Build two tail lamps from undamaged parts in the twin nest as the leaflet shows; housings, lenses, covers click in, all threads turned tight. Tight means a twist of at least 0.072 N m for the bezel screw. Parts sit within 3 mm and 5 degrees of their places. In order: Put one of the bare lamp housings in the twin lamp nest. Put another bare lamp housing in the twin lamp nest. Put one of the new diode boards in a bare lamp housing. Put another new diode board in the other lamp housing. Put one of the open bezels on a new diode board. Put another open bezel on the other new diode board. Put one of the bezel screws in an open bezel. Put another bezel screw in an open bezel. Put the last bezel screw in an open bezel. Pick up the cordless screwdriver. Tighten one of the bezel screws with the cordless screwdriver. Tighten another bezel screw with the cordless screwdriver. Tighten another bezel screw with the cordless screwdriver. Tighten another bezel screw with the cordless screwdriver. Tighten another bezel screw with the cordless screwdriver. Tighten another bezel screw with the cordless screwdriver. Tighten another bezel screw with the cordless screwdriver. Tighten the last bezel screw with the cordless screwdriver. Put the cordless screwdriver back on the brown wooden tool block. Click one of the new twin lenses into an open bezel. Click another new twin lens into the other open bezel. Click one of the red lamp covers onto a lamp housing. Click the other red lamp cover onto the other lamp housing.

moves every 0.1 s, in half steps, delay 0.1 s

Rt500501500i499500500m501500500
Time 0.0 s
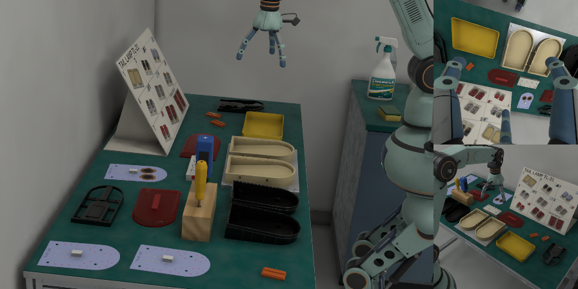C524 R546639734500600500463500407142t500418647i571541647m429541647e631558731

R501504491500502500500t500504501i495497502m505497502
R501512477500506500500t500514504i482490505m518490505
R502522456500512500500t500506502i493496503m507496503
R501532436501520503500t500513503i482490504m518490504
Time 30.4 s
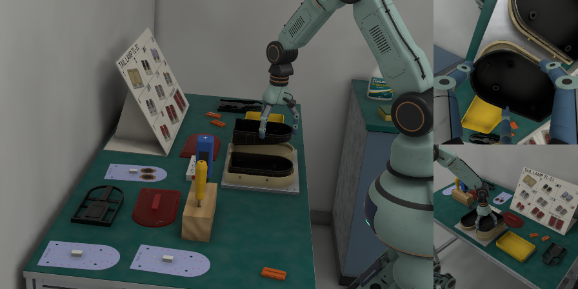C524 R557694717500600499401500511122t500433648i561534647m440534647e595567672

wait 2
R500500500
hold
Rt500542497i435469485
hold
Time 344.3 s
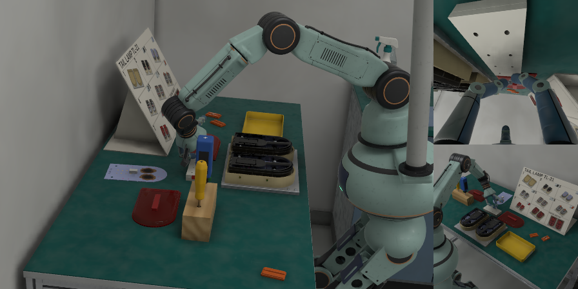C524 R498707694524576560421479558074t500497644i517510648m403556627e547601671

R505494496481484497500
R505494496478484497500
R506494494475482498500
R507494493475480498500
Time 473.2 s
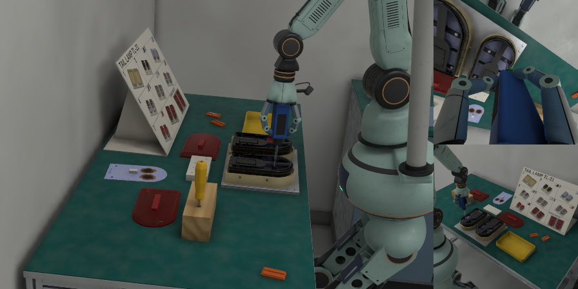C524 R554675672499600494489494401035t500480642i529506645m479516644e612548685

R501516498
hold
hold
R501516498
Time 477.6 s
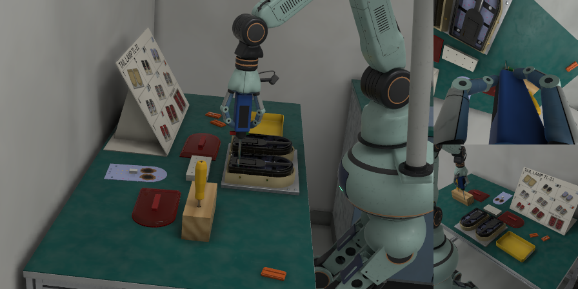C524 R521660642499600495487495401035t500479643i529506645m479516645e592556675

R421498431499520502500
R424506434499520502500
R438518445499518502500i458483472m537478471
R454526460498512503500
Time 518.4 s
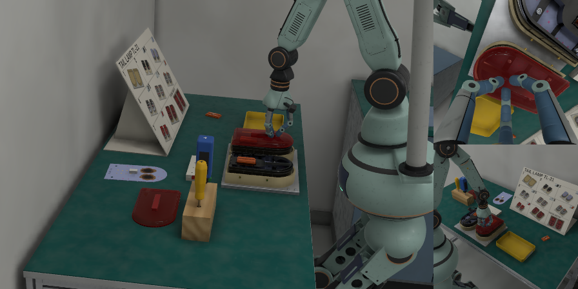C524 R558696717499600500401499511013t500488645i513508646m487508646e593556698

hold
hold
hold
R501504498
R503510499501502503500
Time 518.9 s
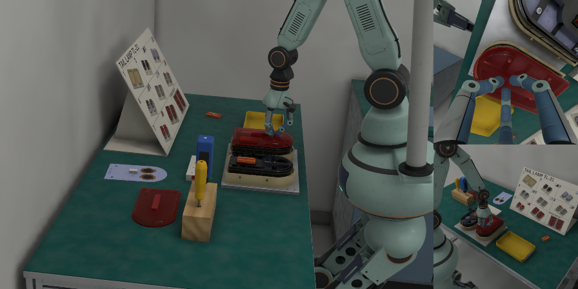C524 R558696717499600500401499511013t500488645i513508646m487508646e593556698

R503512499
R500512500499500502500
hold
R500504500
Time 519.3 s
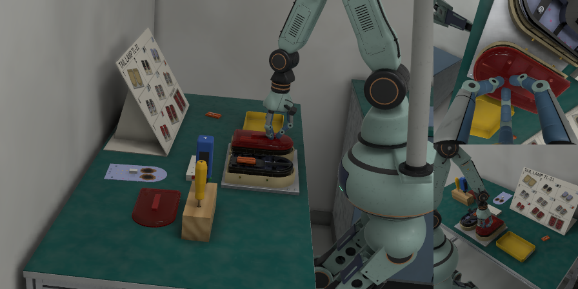C524 R558698717498600500401498512013t500488645i513508646m487508646e591556699

R500506500
hold
hold
R500510500t500512494i478492487m522492486
R500516500
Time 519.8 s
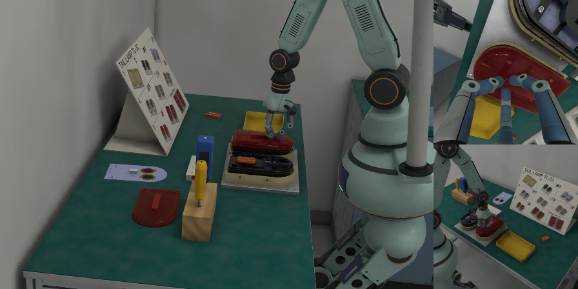C524 R558698717498600500401498512012t500488645i513508646m487508646e591556699

R498520499
R498522499t500513493i480488488m519488488
hold
R498522499
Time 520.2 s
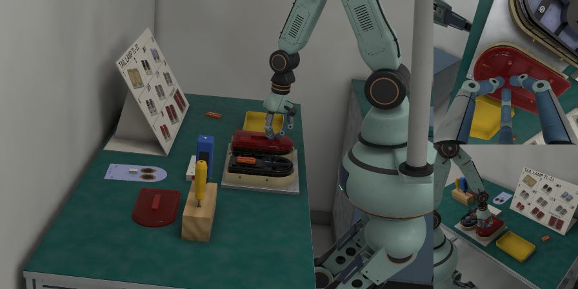C524 R558699717498600500401498512012t500488645i513508645m487508645e590557699

hold
R500522500
R500520500
R500514500
R500506500
R500500500
R500494500
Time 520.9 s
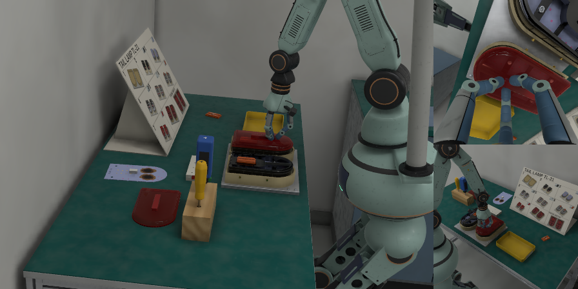C524 R558699717498600499401498512012t500488645i513508645m487508645e591557699

R500494500
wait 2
Rt500507496i489494494m510494494
Rt500501500i499500500m501500500
Rt500498500i502501500m498501500
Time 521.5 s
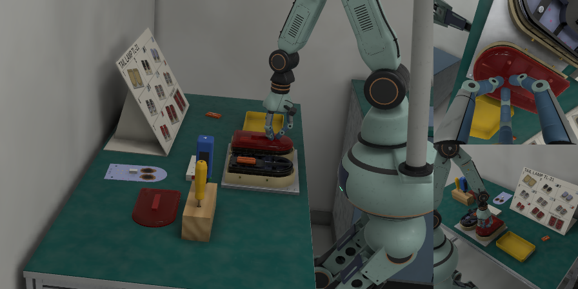C524 R558698717498600499401498512014t500487646i514508646m486507646e591556699

Rt500496500i503502500m497502500
Rt500490500i508505500m492505500
Rt500489500m492505500
Rt500492501m494504501
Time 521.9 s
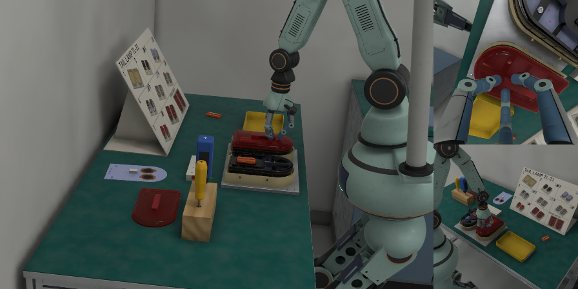C524 R558698717498600500401498512030t500478646i520511647m480511646e592556699

Ri502501500
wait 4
R500494500
R500482500
R489468491500504500500
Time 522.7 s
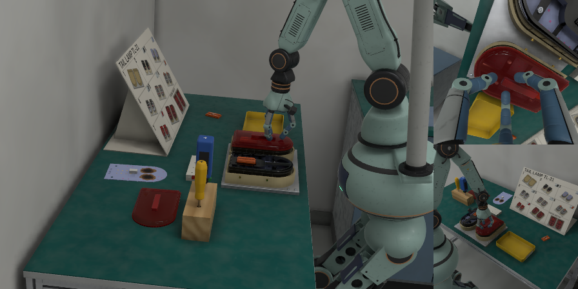C524 R558697717498600499401498512036t500475647i523513647m477513647e593555698

R471456474500512500500
R450464456498520499500
R431482438498528499500
R422498430498532499500
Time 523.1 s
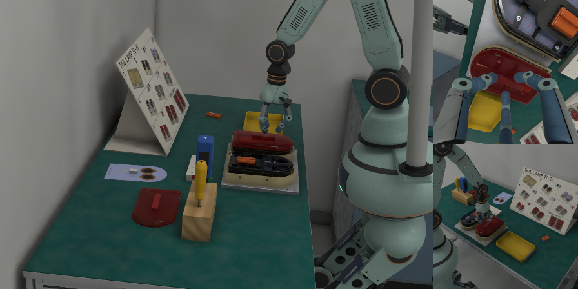C524 R550689710498600500403498523036t500475647i523513647m477513647e595554693

R418508428498532499500
R420512429497532501500
R423514428497532501500
R418514428499534502500
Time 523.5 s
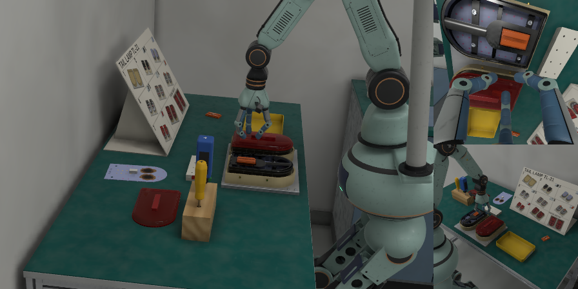C524 R533691694499600500411499546036t500475647i523513647m477513647e584559689

R418516428499534502500
R420516429497532501500
R420516429497532501500
R421514427500532500500
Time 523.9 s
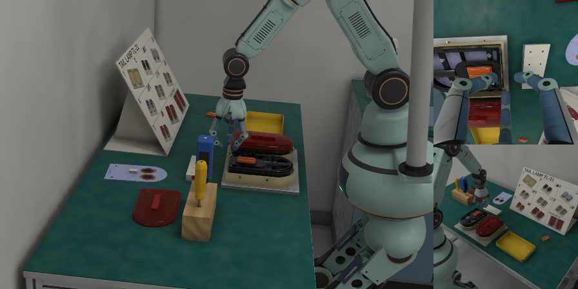C524 R515694679499600500425500566036t500475647i523513647m477513647e572567682

R421514427500534500500
R422516425499534502500
R425516425499534502500
R428516424497534501500
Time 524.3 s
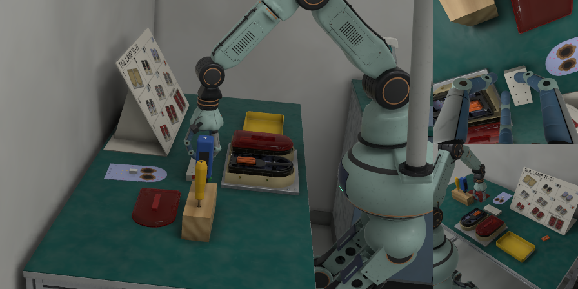C524 R498697662500600501444499583036t500475647i523513647m477513647e561579674

R429516422497534501500
R431516419499536502500
R435516417499538502500
R439516415499538502500
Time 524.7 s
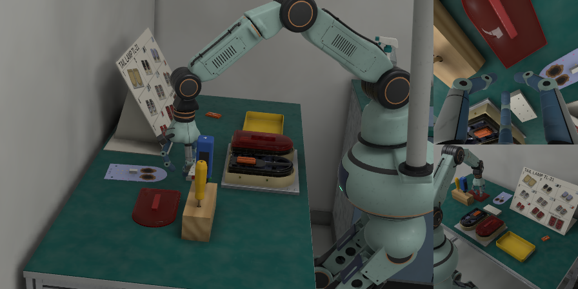C524 R483700645501600500469500595036t500475647i523513647m477513647e552594665

R444516413500538500500
R455516416500536500500
R467516426499532502500
R481512445499524502500
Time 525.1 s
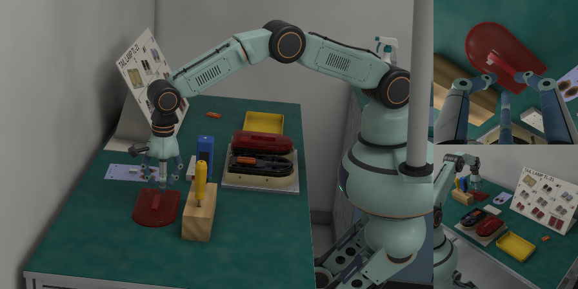C524 R472704626501600501496499600036t500475647i523513647m477513647e547612655

R491506463499514502500
R496502481499508502500
R498502492
hold
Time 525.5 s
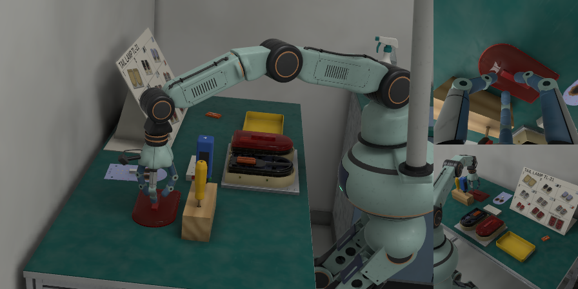C524 R470705619501600500507500600036t500475647i523513647m477513647e546618652

hold
hold
hold
R500508500
R500518500
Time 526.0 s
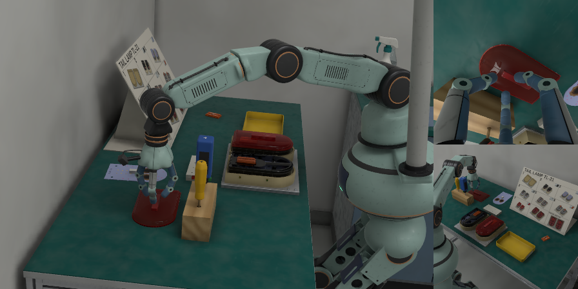C524 R470706619501600500507500600036t500475647i523513647m477513647e546618652

R500532500
R500538500
R500530500
R500520500
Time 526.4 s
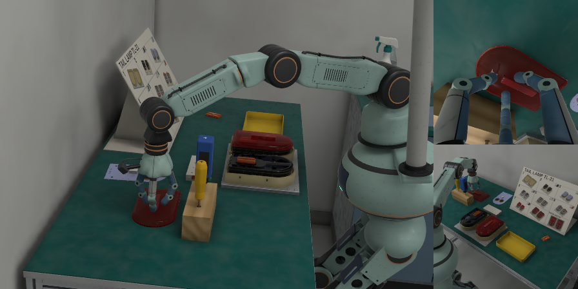C524 R470712619501600500507500600036t500475647i523513647m477513647e546622651

hold
hold
R500502500t500505500i496498500m504497500
hold
Rt500505500i496498500m505497500
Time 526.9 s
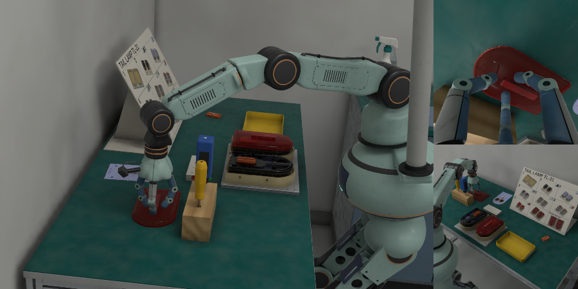C524 R470713619501600500507500600033t500477647i521512647m478513647e545622651

Rt500505500i496498500m505497500
Rt500505500i496498500m505497500
Rt500505500i496498500m506497500
Rt500505500i496498500m506497499
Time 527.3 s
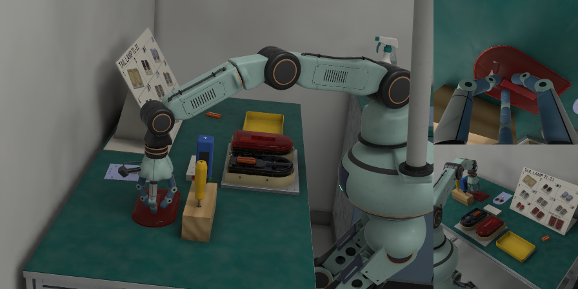C524 R470713619501600500507500600022t500483647i517510647m481510647e545622651

Rt500505500i495497500m506497499
Rt500500499i500500499m506497500
Rt500502499i499499499m501499499
Rt500508496i491494495m509495495
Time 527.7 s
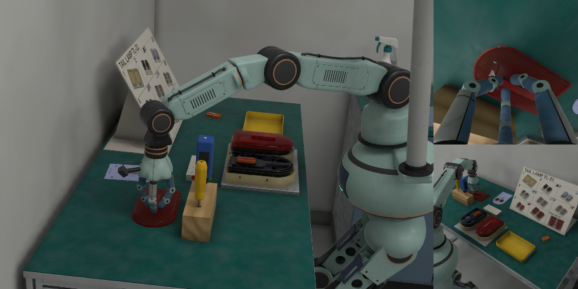C524 R470713619501600500507500600017t500485647i515509647m486508647e546622651

Rt500515493i482490490m516491490
R497500501t500519490i477487486m521488486
R499488502t500517491
R501470503500498500500
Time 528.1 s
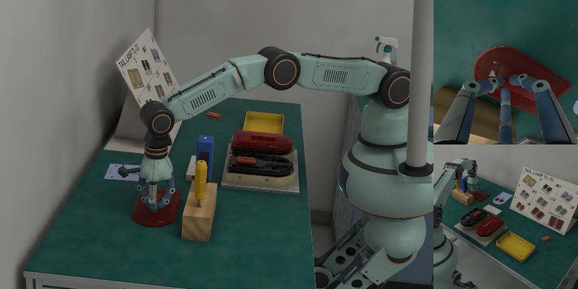C524 R470713619501600500507500600012t500488646i513508646m487507646e546622651

R504444512500490500500
R509426530500480500500
R516422556500464500500
R523434577500450500500
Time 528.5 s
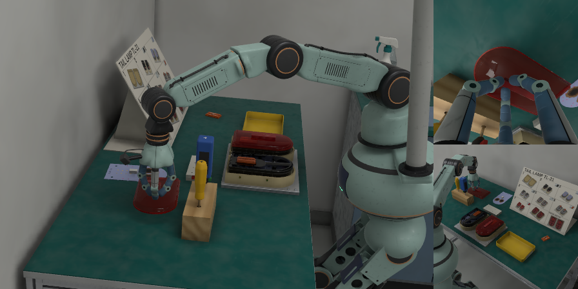C524 R471701624500600500495500600012t500488646i513508646m487507646e548607656

R532446590501442498500
R541456591503438499500
R555464584502442501500
R571468578501446498500
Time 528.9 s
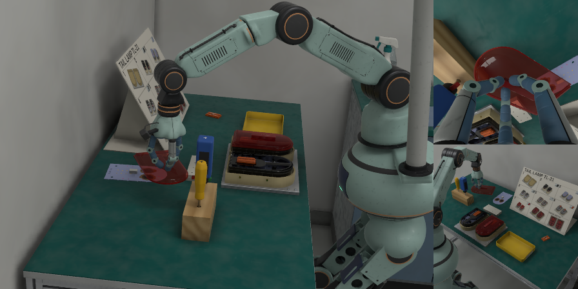C524 R479690643499600500453500588012t500488646i513508646m487507646e556587667

R585472567501450498500
R590476559501454498500
R593478551501460498500
R598478547501464498500
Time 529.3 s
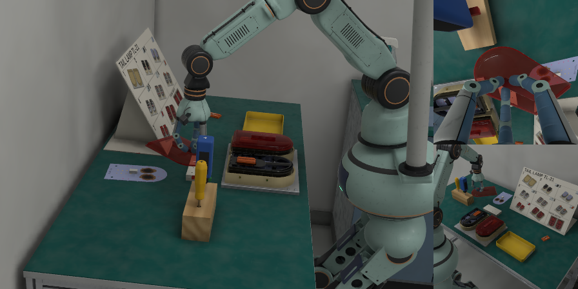C524 R497684657499600500425499566012t500488646i513508646m487507646e570570675

R601480542501466498500
R604482539501468498500
R603484536501470498500
R603486536501470498500
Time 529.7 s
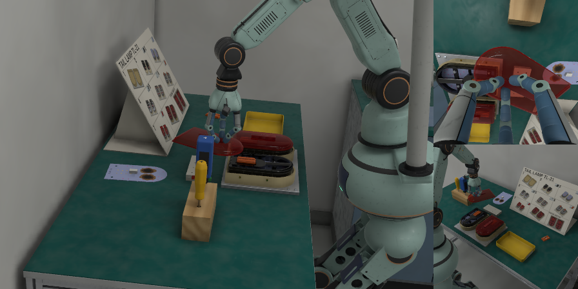C524 R519680666499600500411499545012t500488646i513508646m487507646e586558680

R603494536502470497500
R603504536502470497500
R598522533501470498500
R587542531501474498500
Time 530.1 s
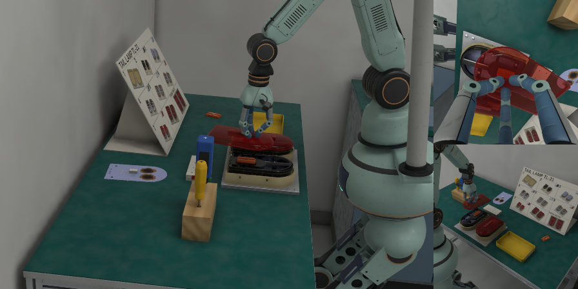C524 R542679674499600500403499523012t500488646i513508646m487507646e601551684

R562556522501482498500
R533560512500490500500
R512546503i479488487m521490487
R503528502
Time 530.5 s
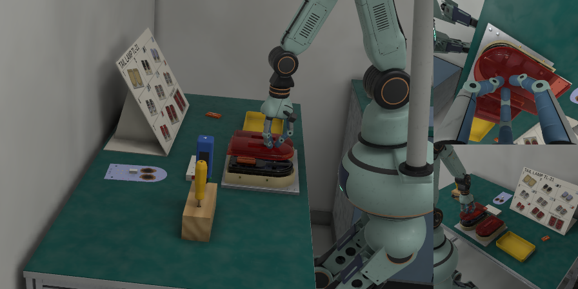C524 R553691678499600500401499511012t500488646i513508646m487507646e596553684

R502514501
hold
R500502500
hold
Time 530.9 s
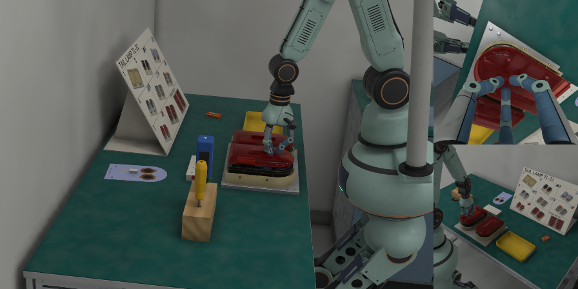C524 R554694678499600500401499512012t500488646i513508646m487508646e594554684

hold
hold
R500504500
R502510501497500501500
R502514501
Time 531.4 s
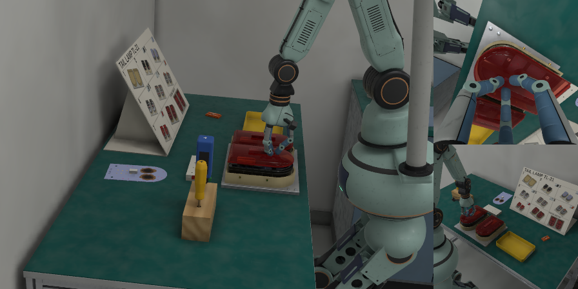C524 R554695678499600500401499512012t500488646i513508646m487508646e593554684

R502516501
R501514498
R501510498
R500504500
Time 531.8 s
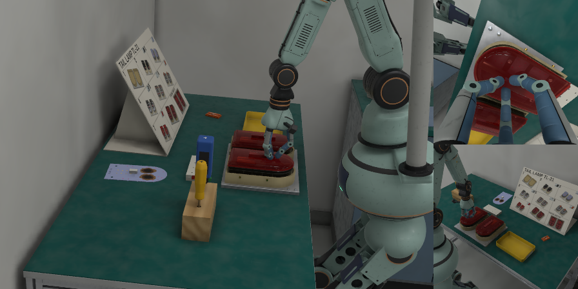C524 R554698678499600499401499512012t500488646i514508646m487508646e590556684

hold
hold
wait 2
R500508500t500515492i478489486
R500514500
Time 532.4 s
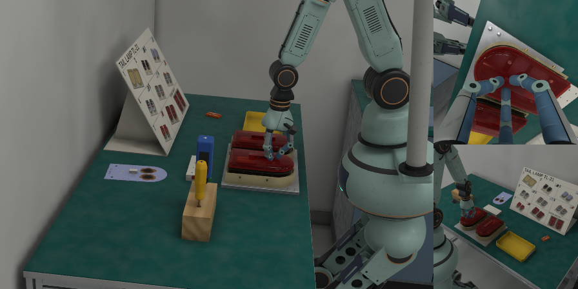C524 R554698678499600499401499512012t500488646i514508646m487508646e590556684

R500518500
R500522500i479488487m520488487
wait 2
R499514502
R499506502
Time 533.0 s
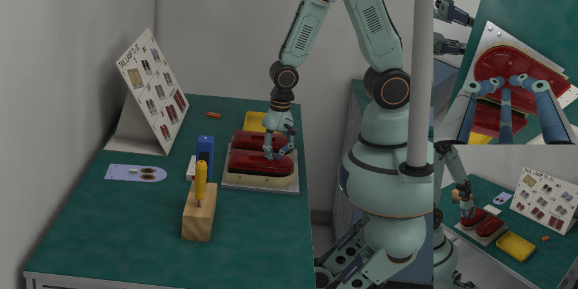C524 R554698678499600499401499512012t500489645i514508646m487508645e589556684

R499500502
R500494500
R500494500
hold
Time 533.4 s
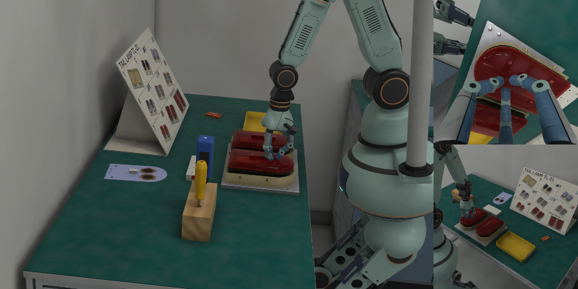C524 R554698678499600499401499512012t500488646i514508646m487507646e590556684

hold
Rt500508496i489494494m511494494
Rt500501500i499500500m501500500
Rt500498500i502501500m498501500
Rt500496500i503502500m497502500
Rt500488499i508505499m491505499
Rt500475500i520512500m480512500
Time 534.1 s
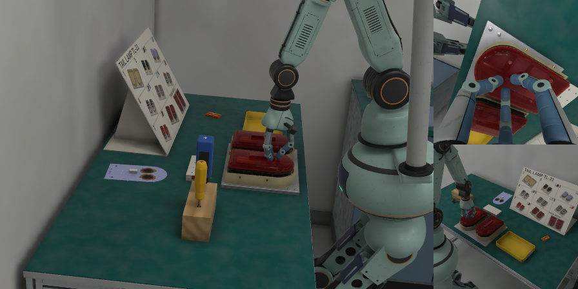C524 R554698678499600499401499512018t500485646i516509647m485508646e590555684

Rt500477500i518510500
Ri512507500
hold
hold
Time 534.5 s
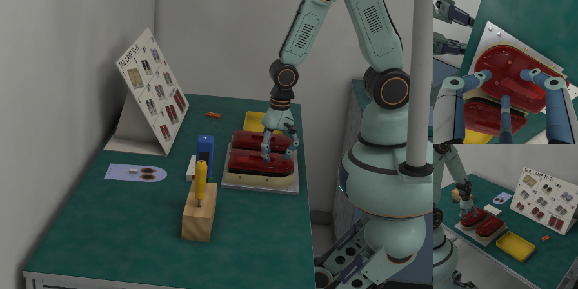C524 R554698678499600499401499512063t500460646i534520646m466520646e590555684

hold
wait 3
R500494500
R500482500
R506464499
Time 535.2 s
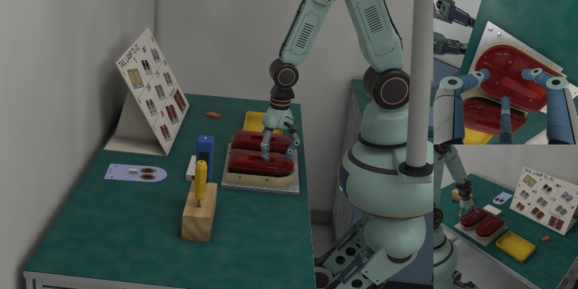C524 R554696678499600499401499512064t500460646i534520646m465520646e592555684

R516442498
R525424498
R533414497
R533418497499500497500
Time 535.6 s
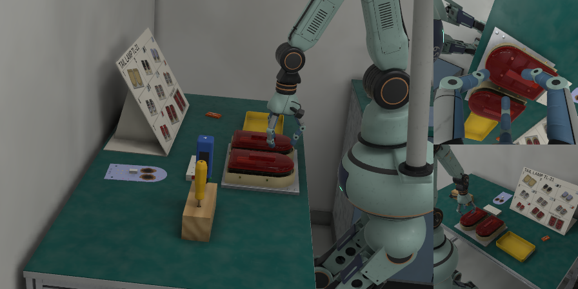C524 R559680678498600499401499512064t500460646i534520646m465520646e612548685

R528430497
R518448498
R511468498
R506484499
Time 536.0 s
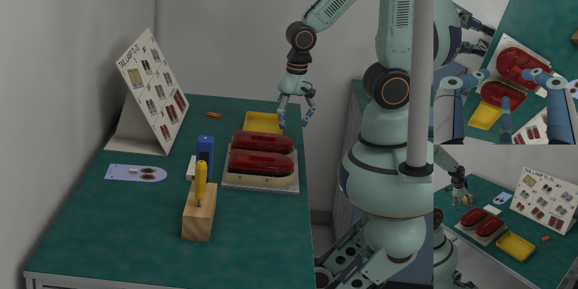C524 R563669677499600499401499512064t500460646i534520646m465520646e627546687

R503494499
R500498500
hold
hold
